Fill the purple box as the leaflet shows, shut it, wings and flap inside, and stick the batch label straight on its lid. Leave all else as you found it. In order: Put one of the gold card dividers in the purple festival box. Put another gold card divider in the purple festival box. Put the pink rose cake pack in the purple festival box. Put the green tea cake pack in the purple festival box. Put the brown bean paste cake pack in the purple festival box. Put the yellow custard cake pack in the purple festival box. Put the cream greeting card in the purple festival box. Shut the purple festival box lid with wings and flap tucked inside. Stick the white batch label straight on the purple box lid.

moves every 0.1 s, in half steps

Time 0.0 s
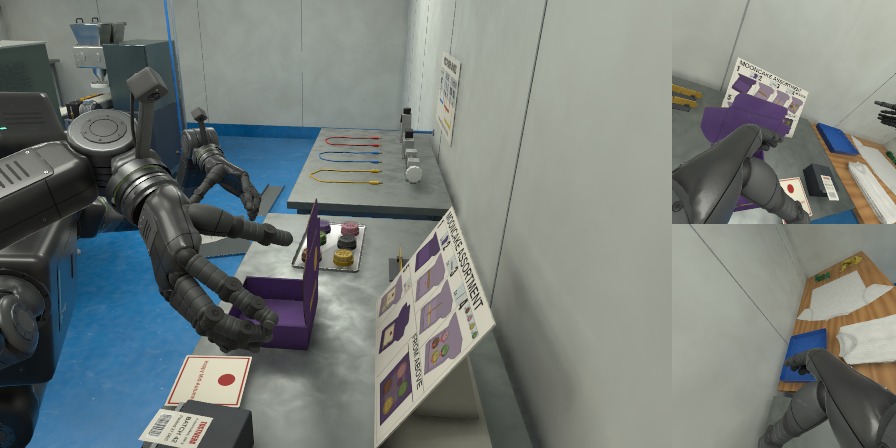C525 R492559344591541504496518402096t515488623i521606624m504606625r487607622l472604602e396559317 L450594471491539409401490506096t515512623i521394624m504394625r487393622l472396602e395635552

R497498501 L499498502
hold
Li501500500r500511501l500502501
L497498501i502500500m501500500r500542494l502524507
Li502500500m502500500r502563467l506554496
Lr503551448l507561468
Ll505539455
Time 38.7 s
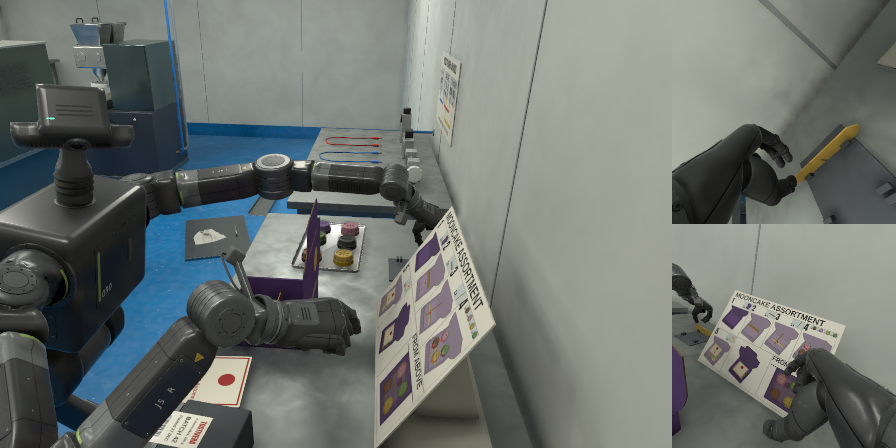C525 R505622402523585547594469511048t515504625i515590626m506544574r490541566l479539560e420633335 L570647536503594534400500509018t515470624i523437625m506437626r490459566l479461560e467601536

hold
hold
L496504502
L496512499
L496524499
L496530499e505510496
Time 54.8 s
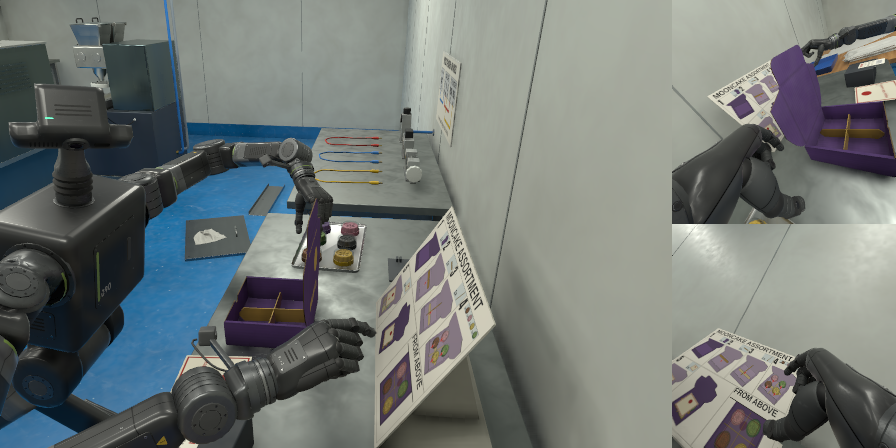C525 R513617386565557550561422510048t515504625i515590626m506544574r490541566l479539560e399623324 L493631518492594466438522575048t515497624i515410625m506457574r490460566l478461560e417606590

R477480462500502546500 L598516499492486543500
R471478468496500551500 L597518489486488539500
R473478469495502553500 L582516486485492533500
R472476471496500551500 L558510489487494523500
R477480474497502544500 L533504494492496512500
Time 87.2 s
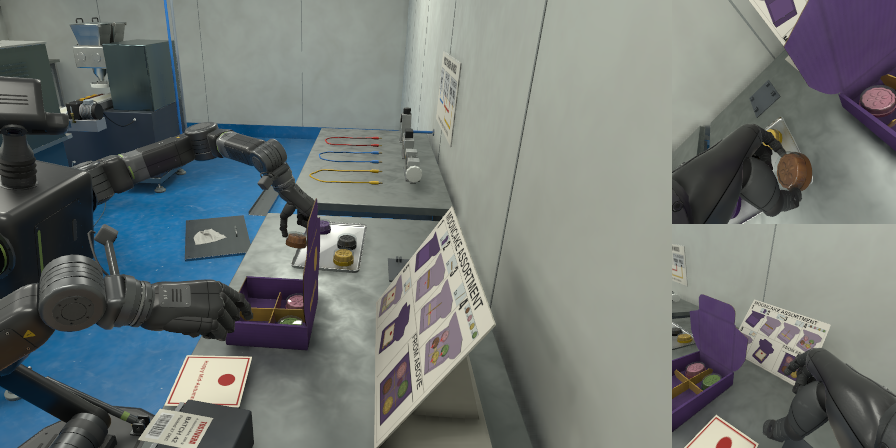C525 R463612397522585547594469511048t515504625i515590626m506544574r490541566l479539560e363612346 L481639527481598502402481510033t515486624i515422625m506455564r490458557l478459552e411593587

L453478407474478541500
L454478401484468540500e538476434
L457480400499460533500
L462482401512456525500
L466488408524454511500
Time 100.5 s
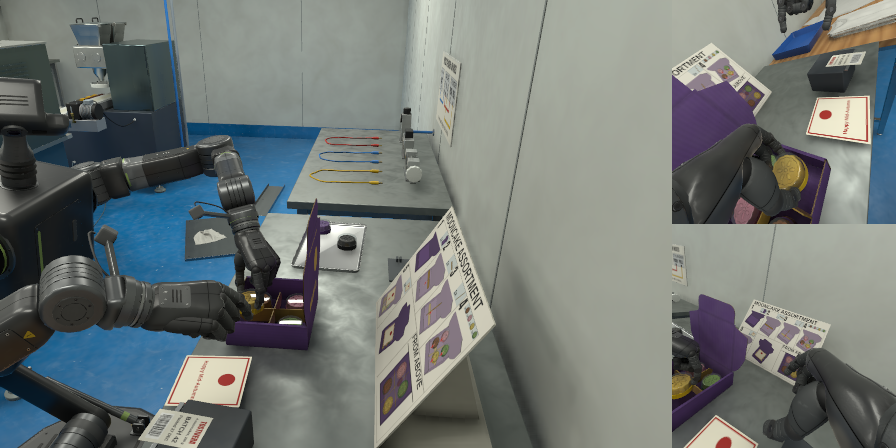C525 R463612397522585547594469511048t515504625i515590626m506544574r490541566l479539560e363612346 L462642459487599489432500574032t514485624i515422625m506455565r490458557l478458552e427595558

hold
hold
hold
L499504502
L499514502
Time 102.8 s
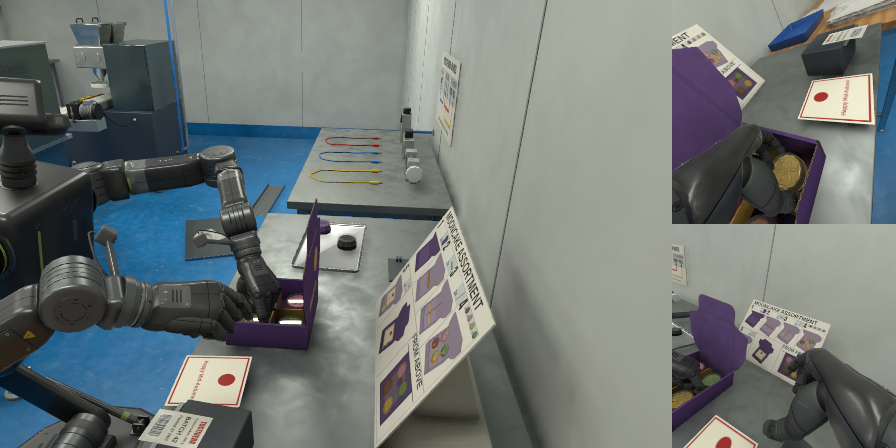C525 R463612397522585547594469511048t515504625i515590626m506544574r490541566l479539560e363612346 L462657459487599489432500574039t515490625i515416626m506456570r490459561l479460554e428602558

Lm500500504r500500502l501502503
Lm500501503r500500502l500501503
Lt500499500
L499494502m500500501r500500502
L499484502l500500501
L499464502r500500502
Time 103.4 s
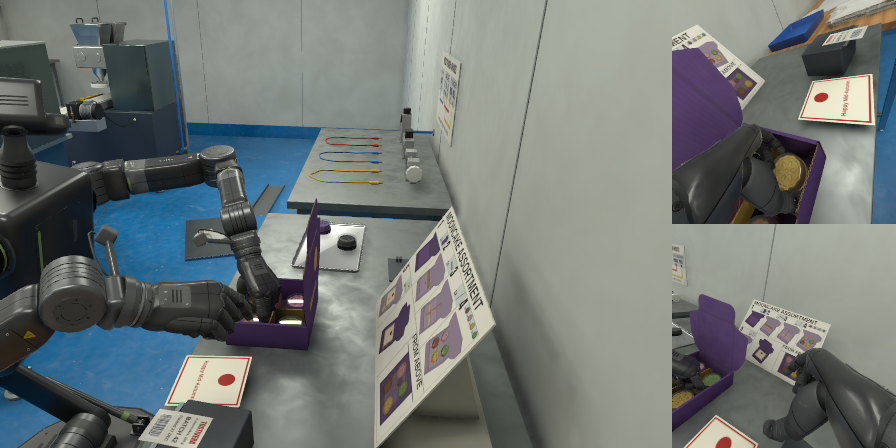C525 R463612397522585547594469511048t515504625i515590626m506544574r490541566l479539560e363612346 L462656459487599489432500574038t515490625i515416626m506457574r490459564l479462558e428602558

L498444503l500499501
L497428501499502497500r500501501e496462499
L492420497496502495500e495458497
L486428485492504487500t500495500i500505500
L476448471484508477500t500490500i500510500
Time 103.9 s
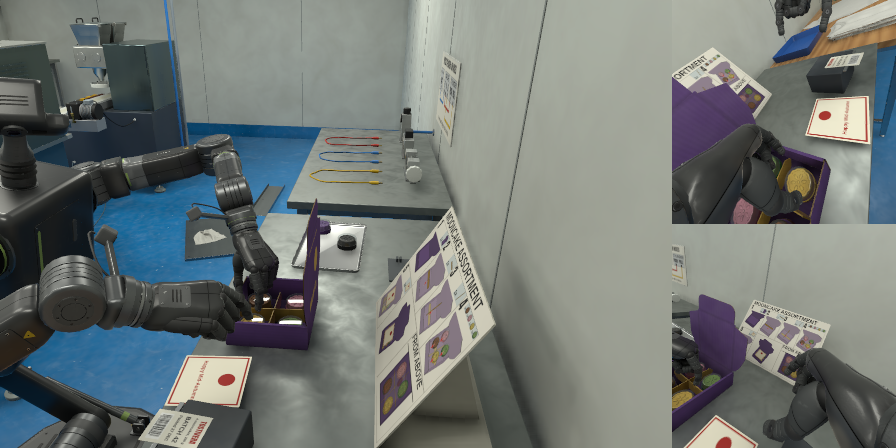C525 R463612397523585547594469511048t515504625i515590626m506544574r490541566l479539560e363612346 L461640458491599486433504575037t515489625i515417626m506456574r490460566l478461559e426594559

L468472458478510468500t500489500i500511500
L461488454476512464500t500490500i500512500
L458498452473512465500t500490500i500513500
L460502453474512467500t500490500i500507500
L460506456476508469500t500496500i500506500
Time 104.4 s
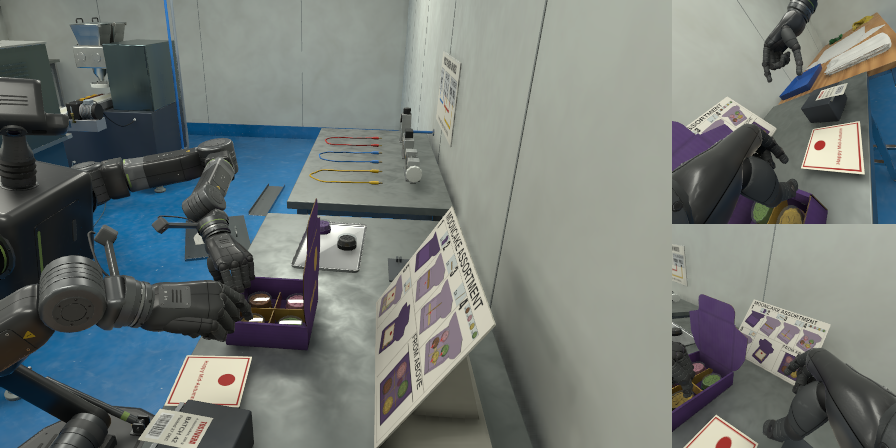C525 R463612397522585547594469511048t515504625i515590626m506544574r490541566l479539560e363612346 L454637445517593467447537576012t515473625i515435626m506456574r490460566l478461559e427599559

L461510458477504470500t500498499i500503499
L460514460479498471500t501496498i501507498m500500499
L461516461480494472500t500498500i500501500m500500501
L460518463479486474500
L459522464478480475500m500500501e494600442
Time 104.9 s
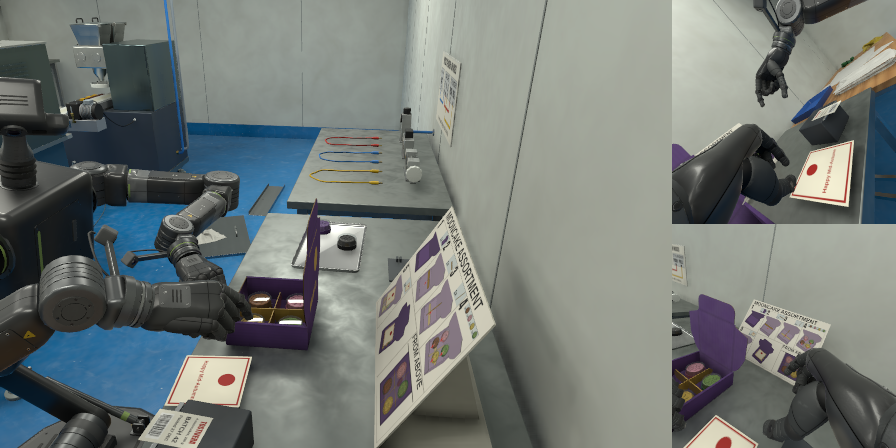C525 R463612397522585547594469511048t515504625i515590626m506544574r490541566l479539560e363612346 L445640434539579453457561566006t515469624i515438626m506457575r490460566l478461559e428621552

L455526464479472478500
L451526462479462481500
L448528462481454485500
L449528465484450489500
L449532468487448494500e432590373
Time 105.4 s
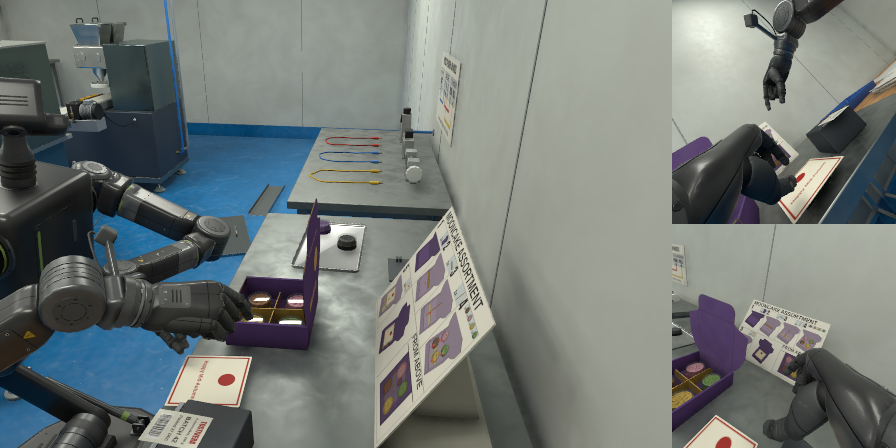C525 R463612397522585547594469511048t515504625i515590626m506544574r490541566l479539560e363612346 L434647425564564458449577539007t515469625i515438626m506457575r490460566l478461559e422646528

L453532473491446496500e410594380
L468534480494454498500e409582406
L485538487497468501500e426562442
L500534493500484500500e449542475
L507526497e468528493
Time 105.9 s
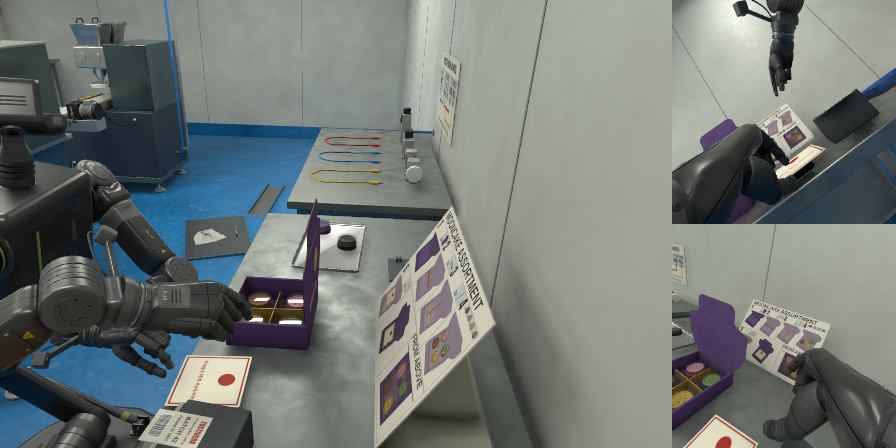C525 R463612397522585547594469511048t515504625i515590626m506544574r490541566l479539560e364612346 L428656420575562478440579517007t515469625i515438626m506457575r490460566l478461559e403664509

L506516499500498500500e483516500
hold
hold
hold
hold
L503498502
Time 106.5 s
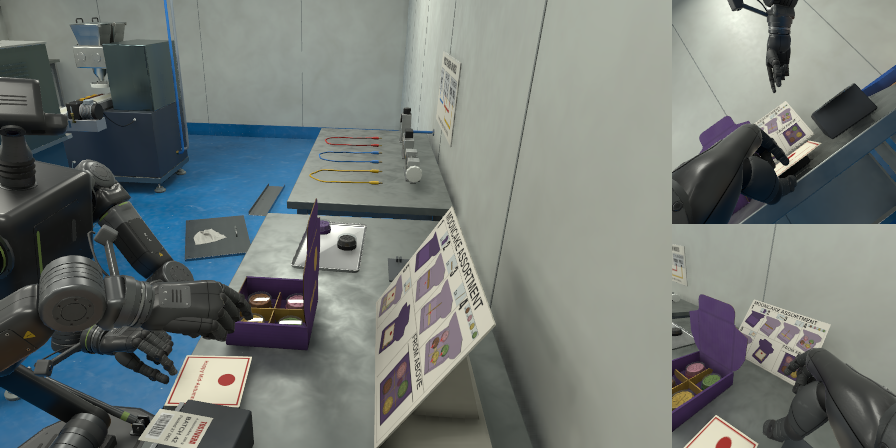C525 R463612397522585547594469511048t515504625i515590626m506544574r490541566l479539560e364612346 L429659420576562479440578517007t515469625i515438626m506457575r490460566l478461559e401666509

L510498500
L518498498
L523498494
L526498494
L526498494
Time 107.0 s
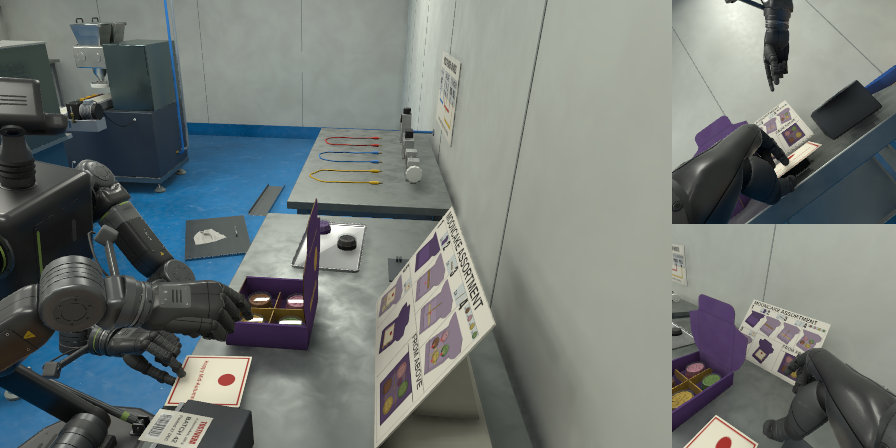C525 R463612397522585547594469511048t515504625i515590626m506544574r490541566l479539560e364612346 L434659419576562479440578517007t515469625i515438626m506457575r490460566l478461559e402665509

L521500495
L514500497
hold
hold
hold
Lt500495500i501506500
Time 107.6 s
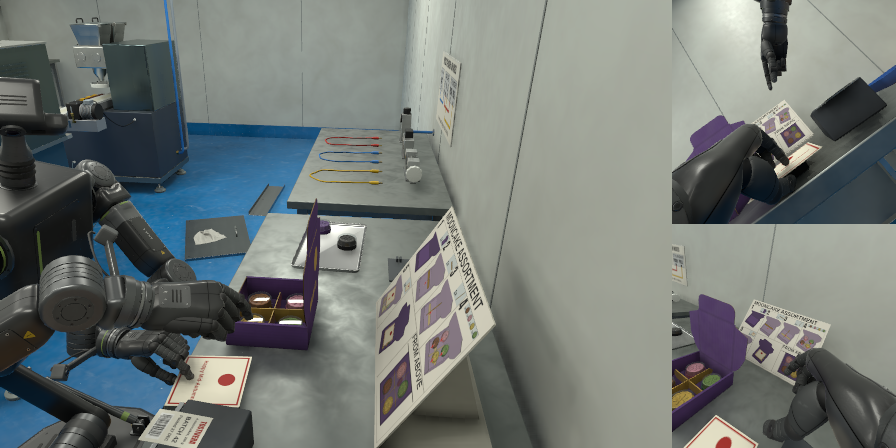C525 R463612397522585547594469511048t515504625i515590626m506544574r490541566l479539560e364612346 L437659418576562479440578517006t515469624i515438626m506457575r490460566l478461559e403664509

hold
Lt500495500i501507500
Lt500495500i501507500
Lt500497499i500505498m500500499
Lt501492497i501509496m500500497r500499498l501500499
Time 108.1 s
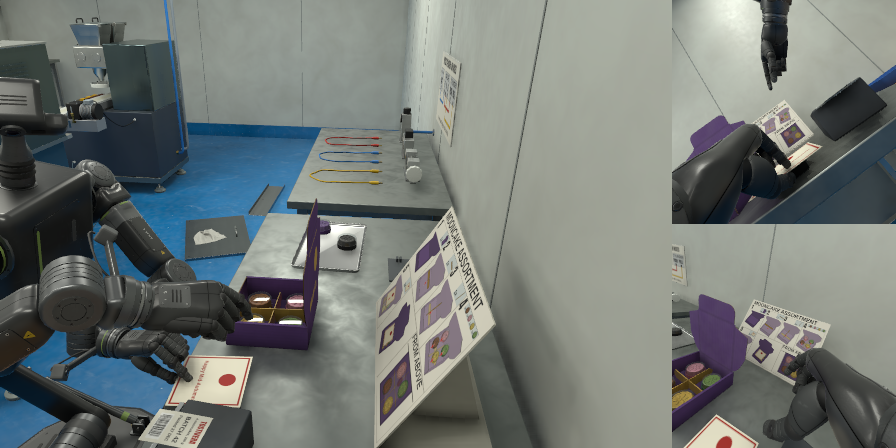C525 R463612397522585547594469511048t515504625i515590626m506544574r490541566l479539560e364612346 L437659418576562479440579517000t515465625i516444627m506457575r490460566l478461559e403664509

Lt501488495i502512494r500500497l501500497
Lt501489496i502512496m500500497
L499494502m500500497r500500497
L501488503500500500500t500492498m500500497r500500497l500500498
L502478501m500500497l500500498
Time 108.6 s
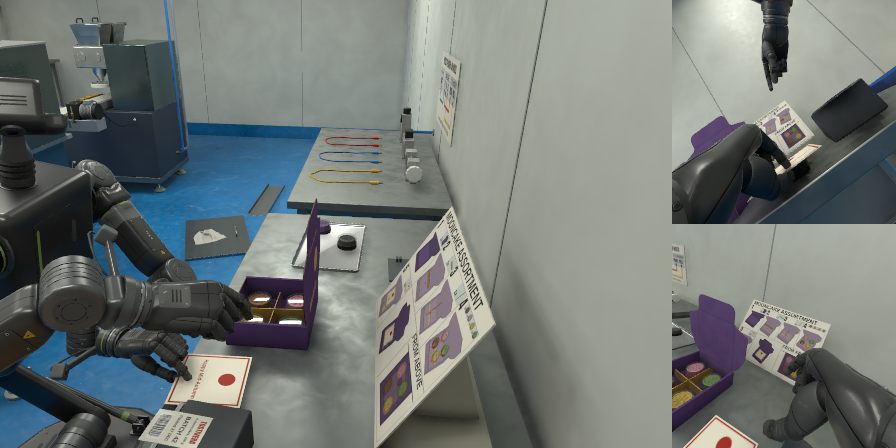C525 R463612397522585547594469511048t515504625i515590626m506544574r490541566l479539560e364612346 L437658418576561479441579517000t515462623i516445626m506456570r491460561l479461556e403664509

L504464501m500500497r499500497l500499498e511484491
L504450501498500499500e525468488
L503436502498500496500t501492498i502511496m500500497r500499497l500499498e535454488
L503426502499500494500e533452487
L501420503498500492500t501491497m500500497r500499498l500499498e536444483
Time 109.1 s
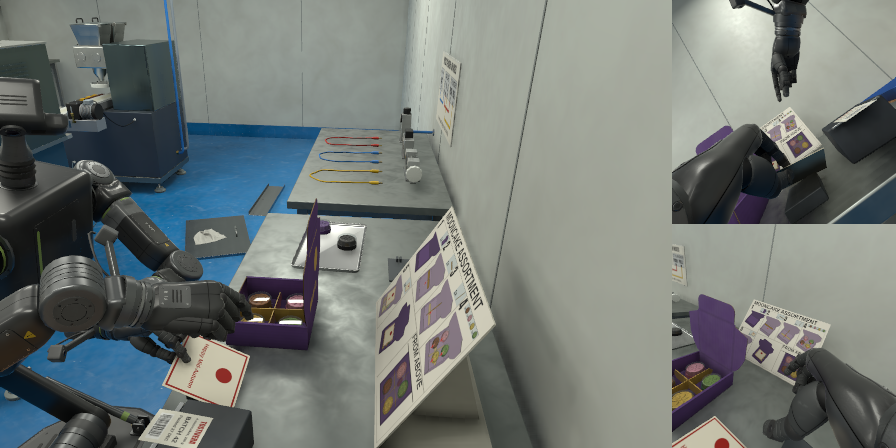C525 R463612397522585547594469511048t515504625i515590626m506544574r490541566l479539560e364612346 L439646418577560478442580516000t515460624i517448625m506456566r490459558l479460553e409656507

L501428503498500492500e533446487
L501444503e522460489
L501466503499500497500i502510496m500499499r500499499l500499499e510480492
hold
hold
